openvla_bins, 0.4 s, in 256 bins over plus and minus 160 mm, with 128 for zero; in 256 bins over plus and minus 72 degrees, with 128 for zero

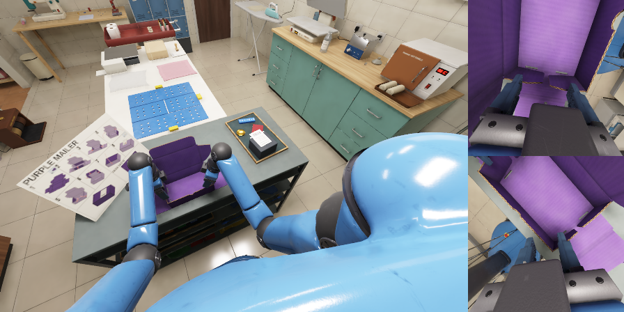R -123 113 800, -35 56 75, 12 -77 63, 40. L -329 153 808, 4 58 81, 43 72 -54, 79. Base. Camera 818, 0 -60 -80

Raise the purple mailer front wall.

184 86 164 119 146 171 0 128 128 128 128 128 128 217 128 128 128
